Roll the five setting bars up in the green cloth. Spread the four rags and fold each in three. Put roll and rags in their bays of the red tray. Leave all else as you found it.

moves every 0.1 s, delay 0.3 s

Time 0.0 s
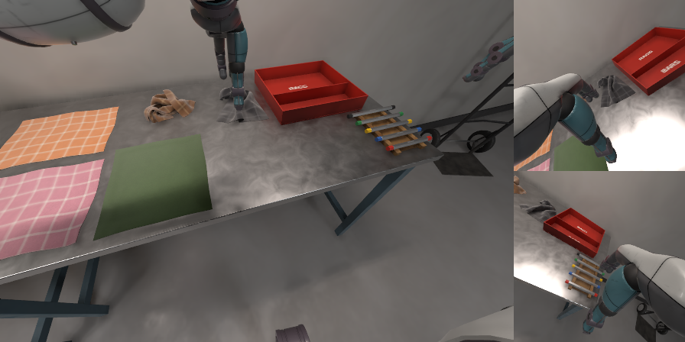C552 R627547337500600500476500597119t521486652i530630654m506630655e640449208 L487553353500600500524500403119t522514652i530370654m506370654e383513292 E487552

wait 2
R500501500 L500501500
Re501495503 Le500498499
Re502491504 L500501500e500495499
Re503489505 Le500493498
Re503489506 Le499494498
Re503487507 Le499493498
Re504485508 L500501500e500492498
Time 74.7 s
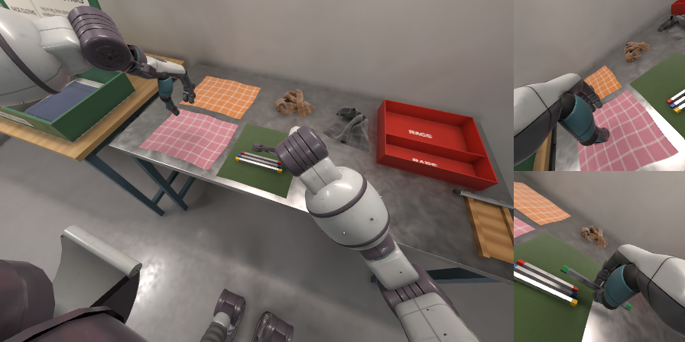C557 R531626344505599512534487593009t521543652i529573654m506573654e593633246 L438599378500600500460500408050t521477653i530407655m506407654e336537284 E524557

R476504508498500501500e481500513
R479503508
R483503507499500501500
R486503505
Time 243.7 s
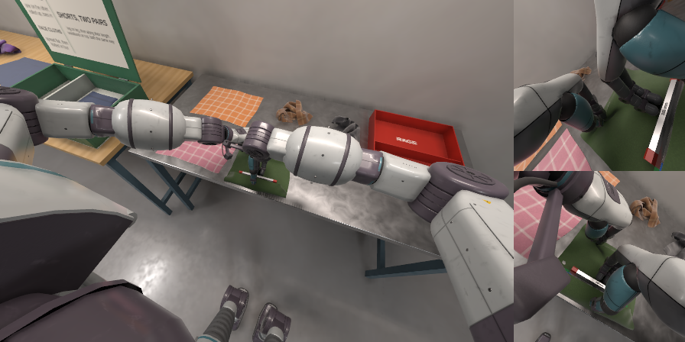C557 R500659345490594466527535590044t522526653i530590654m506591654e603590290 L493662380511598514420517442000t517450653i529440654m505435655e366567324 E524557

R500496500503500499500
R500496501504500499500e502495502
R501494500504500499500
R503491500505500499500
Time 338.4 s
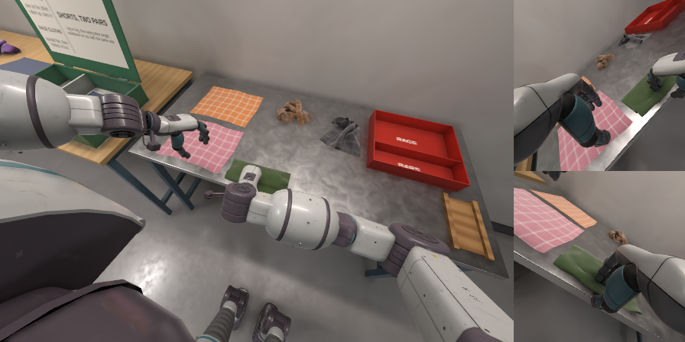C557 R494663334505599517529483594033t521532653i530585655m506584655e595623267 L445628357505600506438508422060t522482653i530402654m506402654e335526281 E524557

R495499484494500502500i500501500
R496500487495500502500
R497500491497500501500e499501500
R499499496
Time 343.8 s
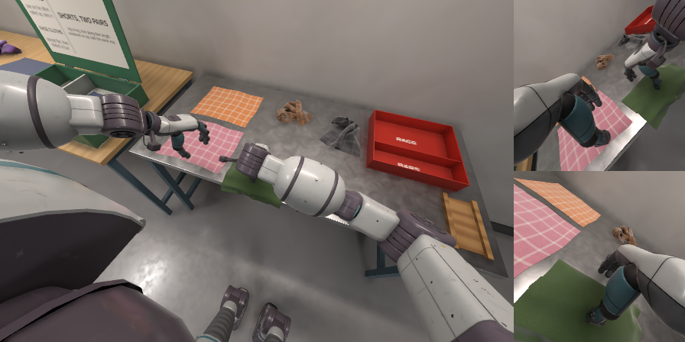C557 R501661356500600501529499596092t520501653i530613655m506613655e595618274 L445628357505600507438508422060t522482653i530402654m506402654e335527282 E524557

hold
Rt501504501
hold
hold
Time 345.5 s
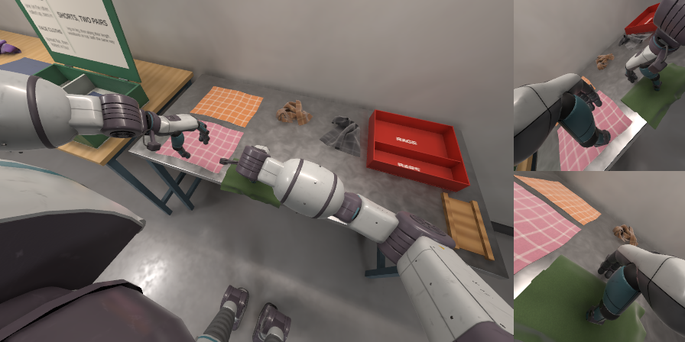C557 R501663355500600502529498596086t521504653i530610655m506611654e595618273 L445628357505600506438508422060t522482653i530402654m506402654e335526281 E524557

Rt500506500
Rt500501500i500501500m500499500
R500501500t500501500i500501500
Rt500509500i500495500m500497500
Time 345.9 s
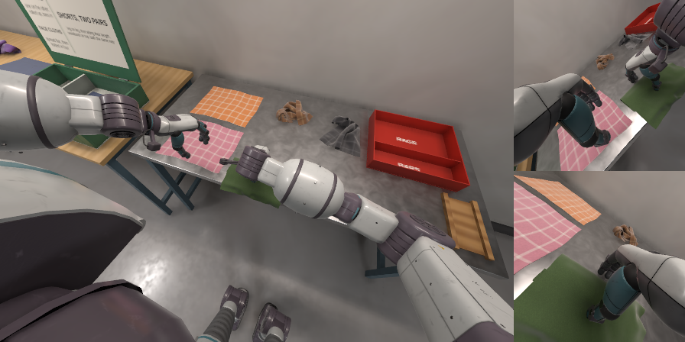C557 R501663355500600502529498596082t521507653i530609655m506609655e595618273 L445628357505600507438508422060t522482653i530402654m506402654e335526281 E524557

R500501500t500502500i500501500m500499500
Rt500503500i500498500m500497500
Rt500506500i500497500m500498500
Rt501515499i500490499m500495499
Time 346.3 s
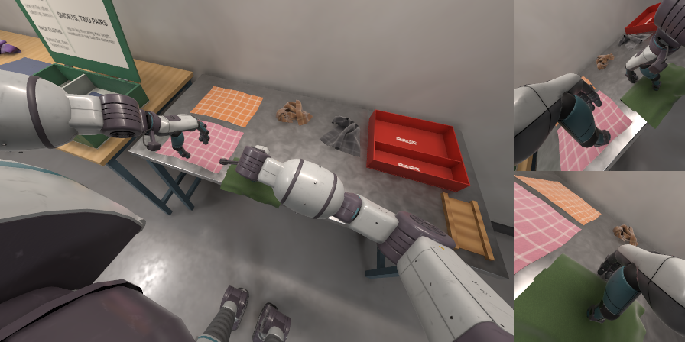C557 R501663355500600502529498596079t521508653i530608655m506608655e595618273 L445628357505600507438508422060t522482653i530402654m506402654e335526281 E524557

Rt500503500i500500499m500498500
R500501500i500500499m500498500
Rt500495500i500501500
Rt500499500
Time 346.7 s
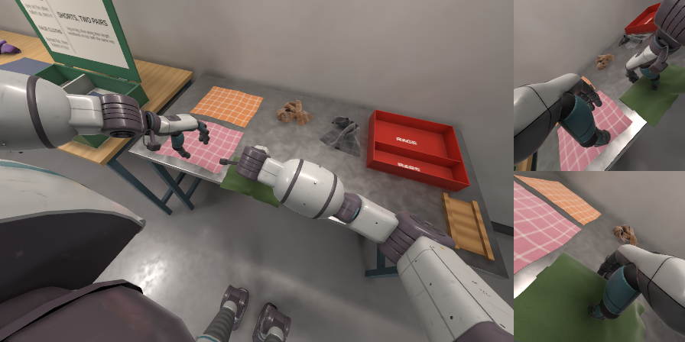C557 R501663355500600502529498596069t521514653i530603655m506604654e595618273 L445628357505600507438508422060t522482653i530402654m506402654e335526281 E524557

Rt500505500i500496501m500499500
Rt501511500i500493500m500497500
Rt501515499i500491499m500496499
R500500500t501520498i500487499m500493499
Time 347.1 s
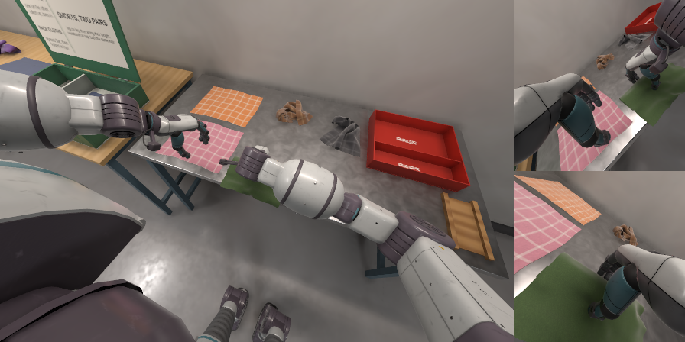C557 R501664355500600502529498596068t521514653i530603654m506602654e595618272 L445628357505600506438508422060t522482653i530402654m506402654e335526281 E524557

Rt501517498m500494499
Rt500511499i500491500m500495500
R500501500t500505499i500496499m500496500
Rt500501500i500497500m500499501
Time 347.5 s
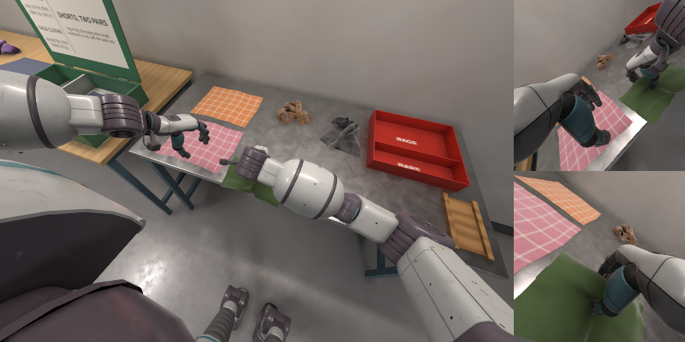C557 R501663355500600503529497596056t522522653i530598654m506599654e595619273 L445628357505600507438508422060t522482653i530402654m506402654e335526281 E524557

R500501499t500496500i499500500m500501500
Rt500491501i500503501m500502501
Rt500491500i500503500m500502500
Rt500493500
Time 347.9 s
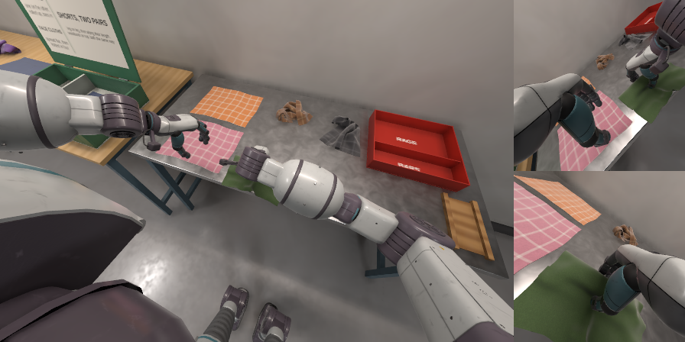C557 R501664355500600503529497596044t522529652i530593654m506594654e595619272 L445628357505600506438508422060t522482653i530402654m506402654e335526281 E524557

Rt500495501m500501500
Rt500497501
Rt500501500i500499500m500499500
Rt500504500i500498500
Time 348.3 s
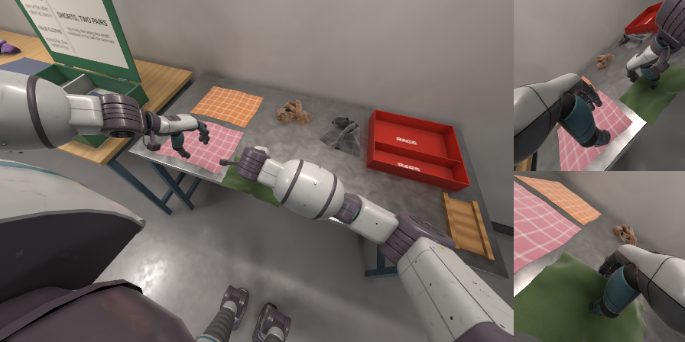C557 R501664355500600503529497596055t521520653i530596654m506596654e595619272 L445628357505600506438508422060t522482653i530402654m506402654e335526281 E524557

Rt501512499i500494500m500497500
R500500500t501518498i500490499m500495499
Rt501521496i500487498m500493499
Rt501517497i500487498m500492499
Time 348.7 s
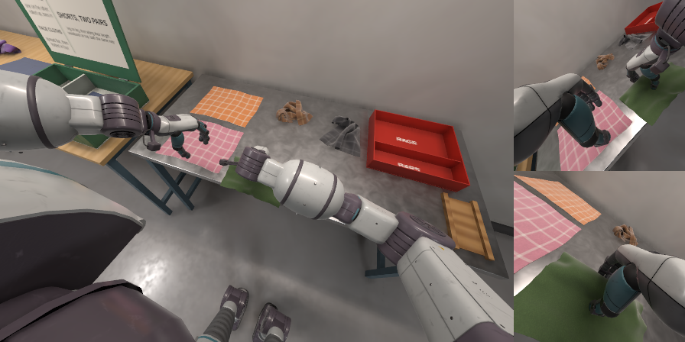C557 R501664355500600502529498596054t521521653i530595654m506595654e595619272 L445628357505600506438508422060t522482653i530402654m506402654e335526281 E524557

Rt501513497i500489498m500494499
Rt500509498i500492499m500495499
R500502499t500505500i500495500m500497500
Rt500503500i500496500m500498500
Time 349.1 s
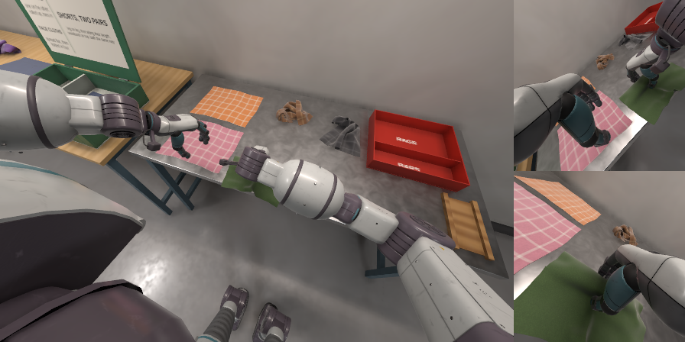C557 R501663355500600503529497596042t522529653i530591654m506591654e595619272 L445628357505600507438508422060t522482653i530402654m506402654e335526281 E524557

hold
Rt500507499i500495499m500496499
Rt500508499i500494499
Rt500509498i500493499
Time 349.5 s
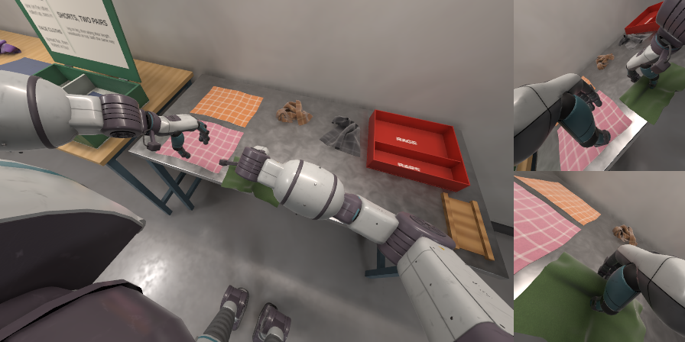C557 R501663355500600503529497596043t522527653i530591655m506591654e596619272 L445628357505600506438508422060t522482653i530402654m506402654e335526281 E524557

Rm500496499
hold
Rt500506499i500496499m500497499
hold
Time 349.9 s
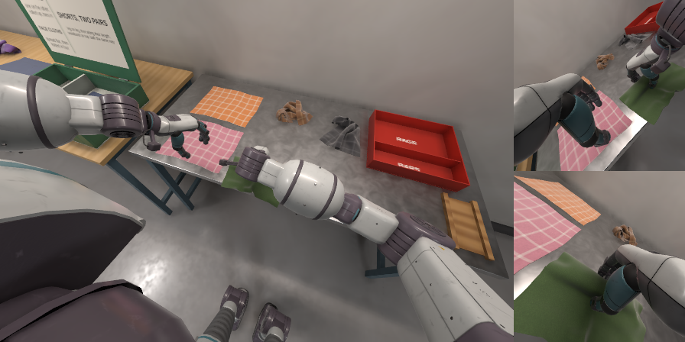C557 R501663355500600503529497596043t522528653i530590655m506591654e596619272 L445628357505600506438508422060t522482653i530402654m506402654e335526281 E524557

hold
Ri500495499
Rt500508499
Ri500494500m500496500
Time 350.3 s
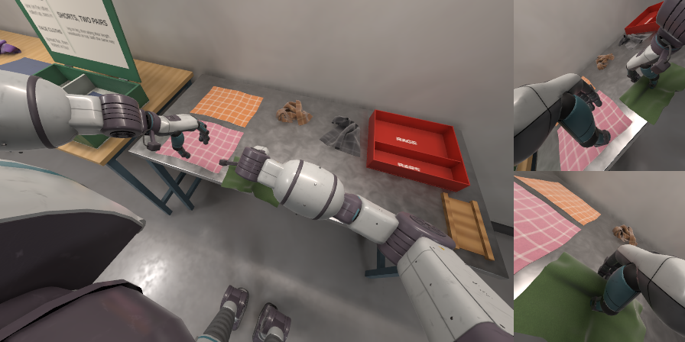C557 R501663355500600503529497596043t521527653i530590654m506590654e596619272 L445628357505600506438508422060t522482653i530402654m506402654e335526281 E524557

Rt501510498i500493499
hold
Rt500508499i500494499
Rt500506499i500496499m500497499
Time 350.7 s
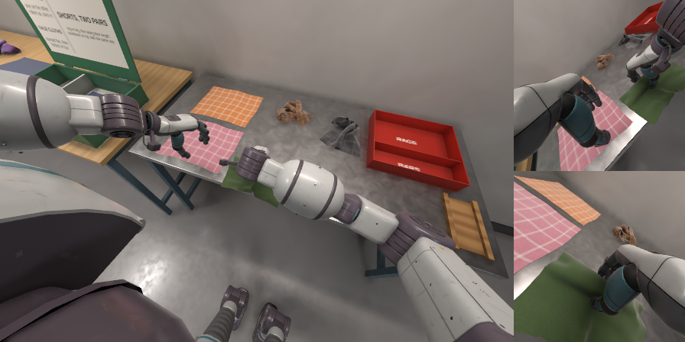C557 R501663355500600503529497596043t521527653i530590655m506591654e596619272 L445628357505600507438508422060t522482653i530402654m506402654e335526281 E524557

hold
hold
Rt500508499i499495499
Ri499494499
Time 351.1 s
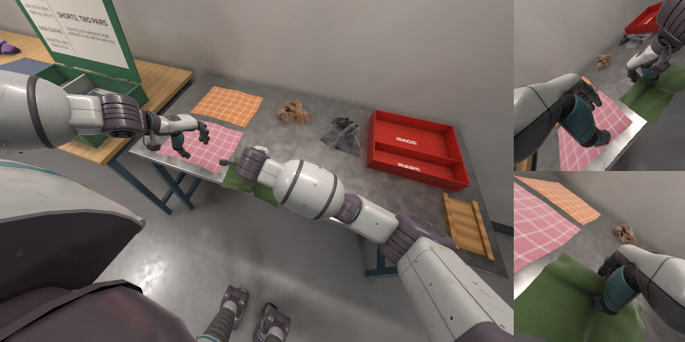C557 R501663355501600503529497596043t521527653i530590655m506590655e596619272 L445628357505600506438508422060t522482653i530402654m506402654e335526281 E524557

Rt501510498m500496499
Ri500493499
Rt501511498
R500500500t500507499i500495499m500497499
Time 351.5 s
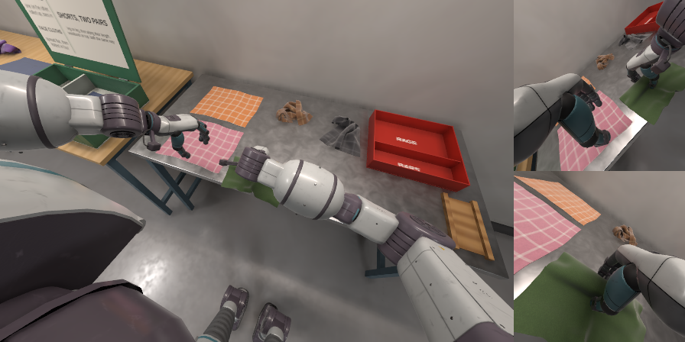C557 R501663355500600503529497596043t521527653i530590654m505590654e596619272 L445628357505600506438508422060t522482653i530402654m506402654e335526281 E524557

R500499500t500506500i500496500
R500497501t500506499
R500495502t500507499i500495500
R501493502t501509498i500494499m501497500
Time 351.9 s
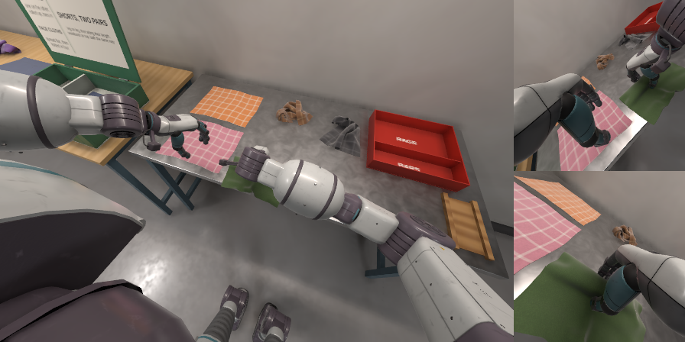C557 R501663355500600503529497596042t521527653i530590654m505590654e596619272 L445628357505600506438508422060t522482653i530402654m506402654e335526281 E524557

R501492502t501508499i500495499
R501492501t501508499i500495499m500497500e501495505
R500493501t500507499i500496499m500497500
R501494501t500507498i500495499m500496499
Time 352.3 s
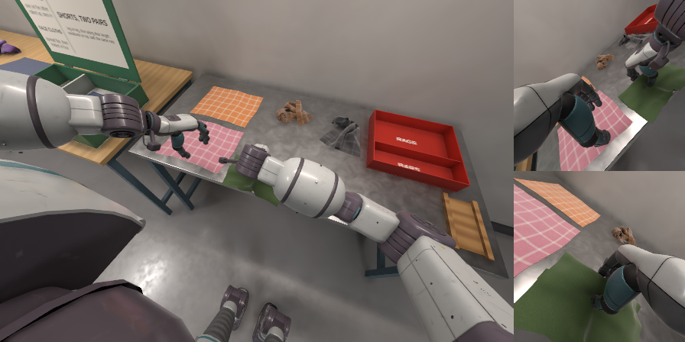C557 R501661355500600503529497596033t522533652i530585654m506587654e596618273 L445628357505600506438508422060t522482653i530402654m506402654e335526281 E524557

R500495501t500507498i500495499m500496499
R500497501t500506499i500495500
Rt500505499i500496499m500497500
Rt500505499i500496499m500497500
